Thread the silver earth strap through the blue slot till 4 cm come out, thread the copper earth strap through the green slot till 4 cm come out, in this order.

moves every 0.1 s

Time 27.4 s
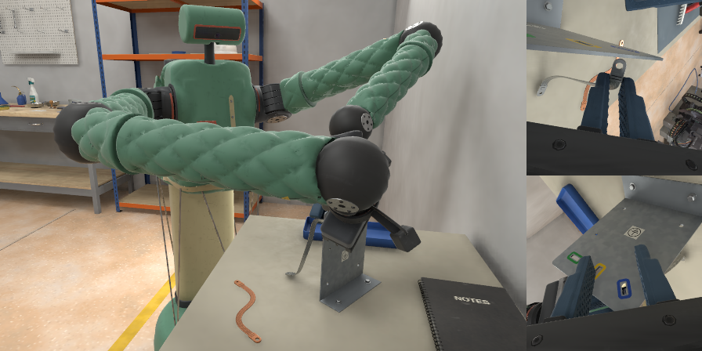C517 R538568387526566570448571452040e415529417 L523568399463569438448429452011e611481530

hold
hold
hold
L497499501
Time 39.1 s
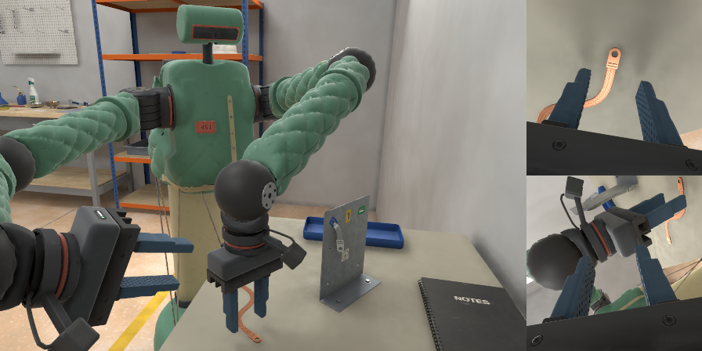C517 R473559345567536565463592488040e371545419 L492598368500600500424500435045e550502475

hold
hold
L501499502500500500486
L501504502500499500500
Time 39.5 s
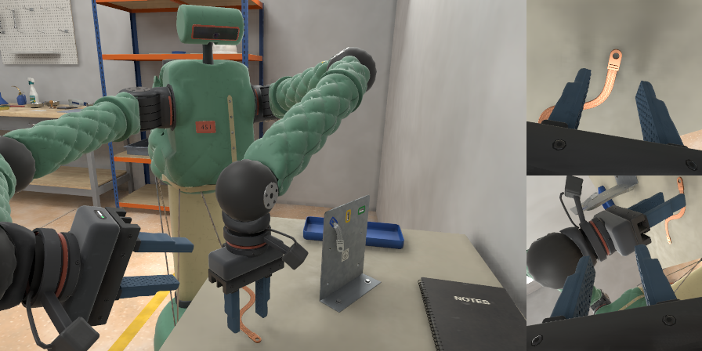C517 R473559345567536565463592488040e371545419 L492598368500600500424500435045e550502475

L502509502500499500477
L502511502500499500500
L502510502500499500500
L501506502
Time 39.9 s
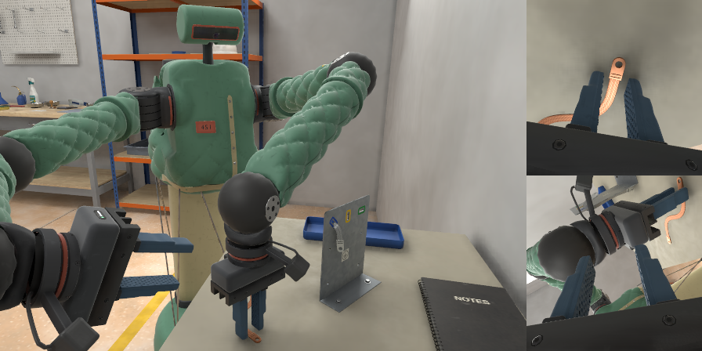C517 R473559345567536565463592488040e371545419 L493603368500600500425500434022e550505475

L501503502
L501501501
L501501501
hold
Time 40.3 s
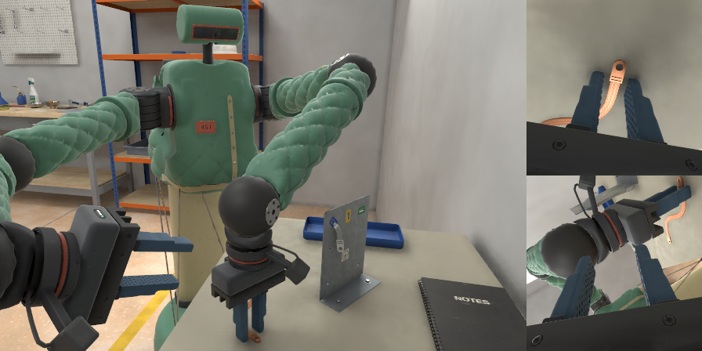C517 R473559345567536565463592488040e371545419 L493604368500600500425500434022e551506475

R501499501
hold
hold
L500500502500500500486
hold
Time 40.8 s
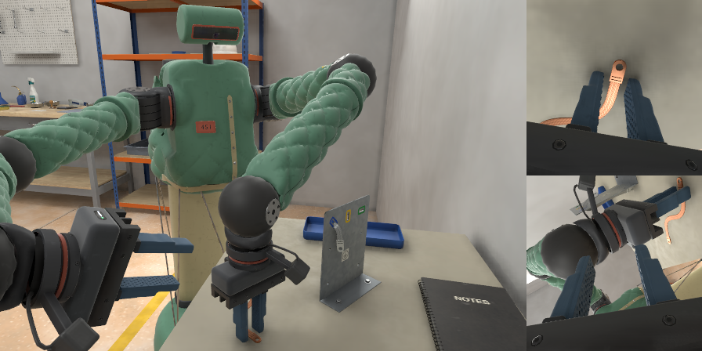C517 R473559345567536565463592488040e371545418 L493604368500600500425500434022e550506475

hold
hold
hold
hold
L500500501500500500496
L500500501500500500504
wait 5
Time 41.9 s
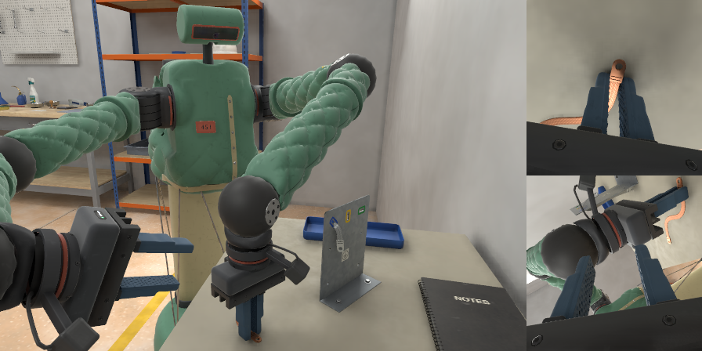C517 R473559345567536565463592488040e371545418 L493604368500600500425500434011e550506475

L500497501e491510495
L500494502e491506496
L499487503
L497481505
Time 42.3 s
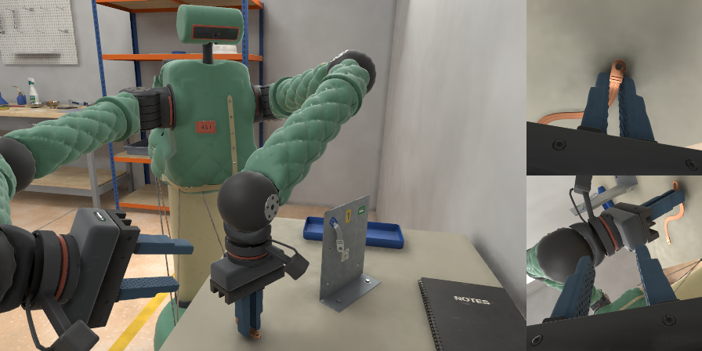C517 R473560344567536565463592488040e371545419 L493601368500600500425500434011e550503475

L496480506
L497482506
L499488504
hold
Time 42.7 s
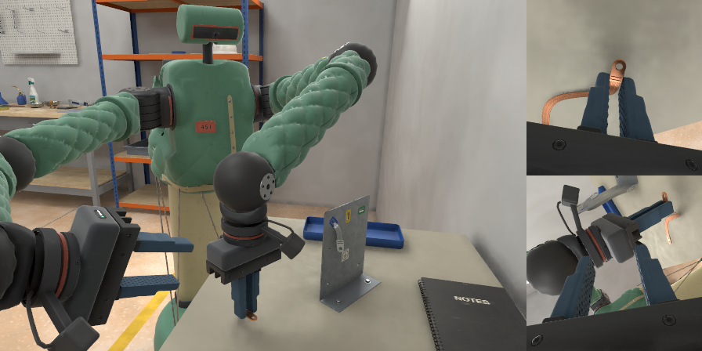C517 R473559345567536565463592488040e371545419 L491596370500600500425500434011e551499476

hold
hold
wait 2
L500498502
L499498502
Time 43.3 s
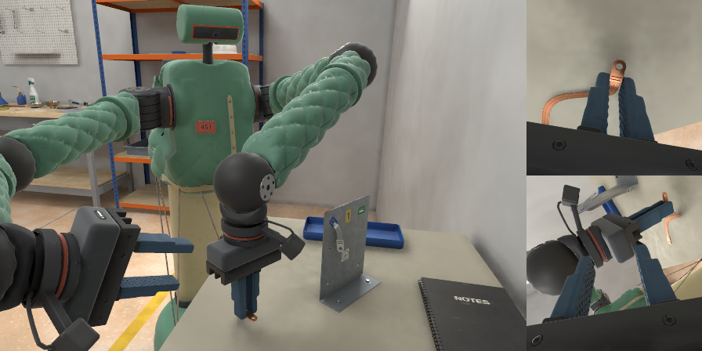C517 R473559345567536565463592488040e371545419 L491596370500600500425500434011e551499476

hold
hold
hold
L505493508
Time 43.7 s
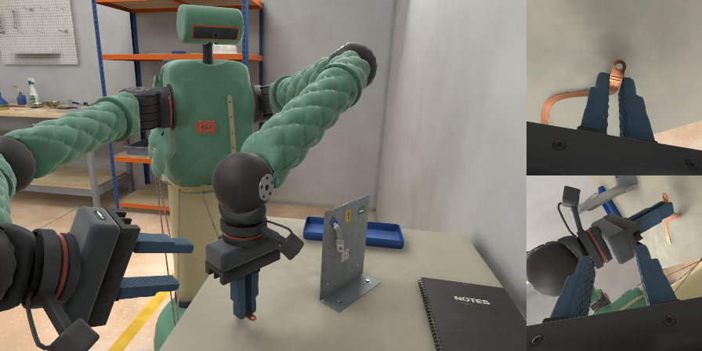C517 R473559345567536565463592488040e371545419 L491596370500600500425500434011e551499476

R502498503 L509487516499500500500
R508498506500499499500 L515479525
R516500510501497498500 L518475531499499499500
R527502516502495497500 L521473533e521481516
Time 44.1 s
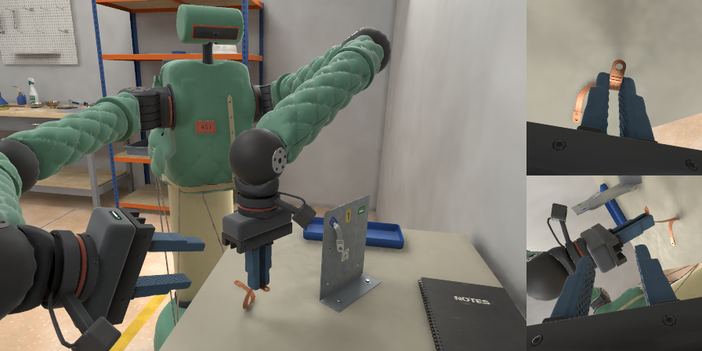C517 R478560347566534567465593488040e373546418 L497588381501600498426499433011e560491483

R536504520502494497500 L521474533e520481517
R542505522503493496500 L521473534500500499500
R545505524503493495500 L520473534499500499500
R545505525503493495500e552520498 L521475534
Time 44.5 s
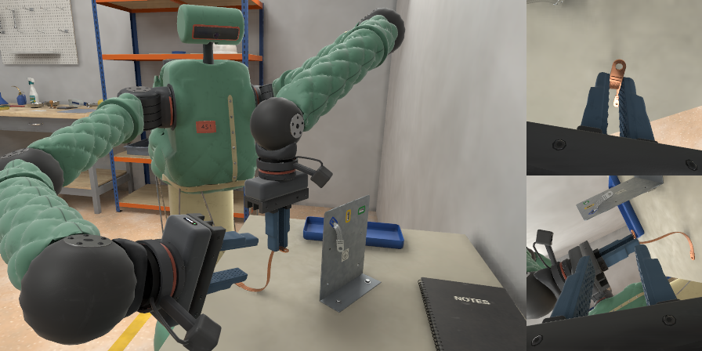C517 R493562354561528574471595488040e384551417 L505579392502600497426500433011e571478494

R545505525503492495500 L524477534
R546506525503492496500 L528481532500500499500
R546504525503492496500 L531486531499500499500e523493522
R545505525503493495500 L533489530e524494523
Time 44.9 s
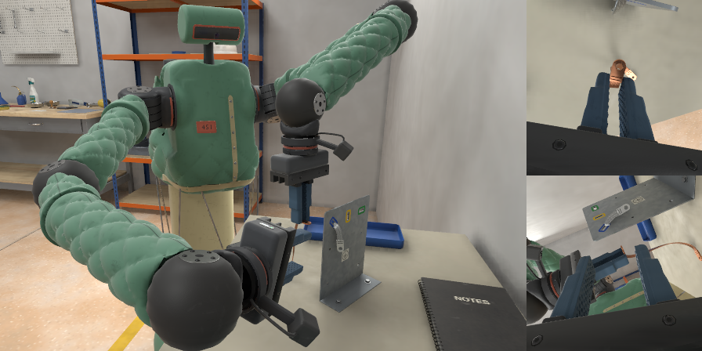C517 R514565365553520583480597490040e401557418 L518571407503600496426499433011e583471506

R545505526503492495500 L535490531499499499500
R543504527503492495500 L535492530
R542503530503493495500 L533493527500500499500
R538501535504493495500 L527495518500500499500e516504514
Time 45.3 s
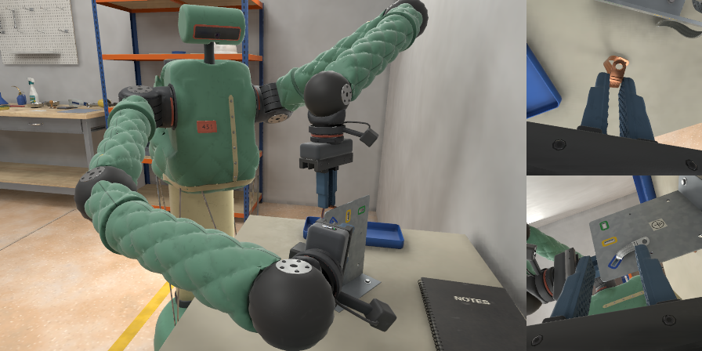C517 R530567375545513588487599492040e419561420 L530568417504600495426499433011e594467519

R535499538504493495500 L520496509e509505506
R532498540504493495500 L514497499e503508497
R530497541503493494500 L511498494
R527497538503494495500 L509499491
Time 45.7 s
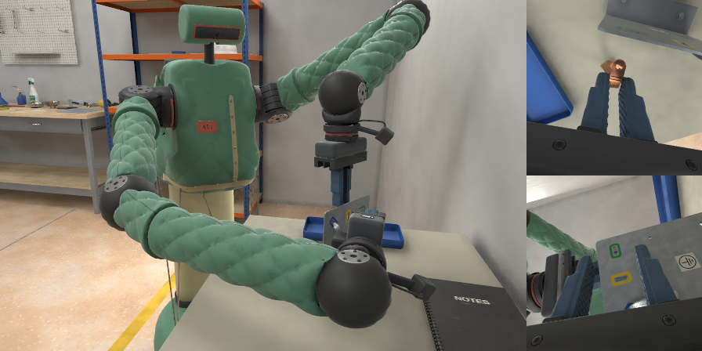C517 R545567391537505593495600496040e428567424 L538568418504600495426500433011e597467523

R524497534503494496500 L508498491
R518497525503496497500 L505498495
R511498517502497498500 L501498499
R504498509
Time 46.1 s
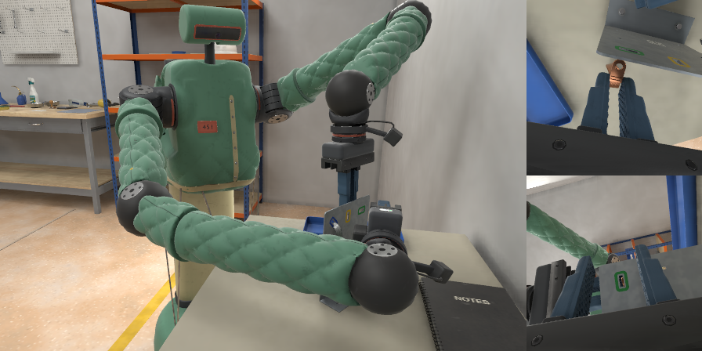C517 R554567402530500595499600500040e435571427 L541568415504600495426500433011e598469522

hold
R498498501500500499500
hold
hold
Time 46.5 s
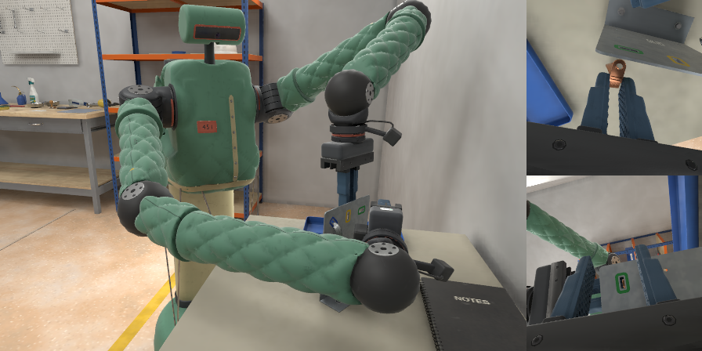C517 R554567402530500595500600500040e436571427 L540568415505600495426500433011e598469522

hold
hold
L497498500
L496499499
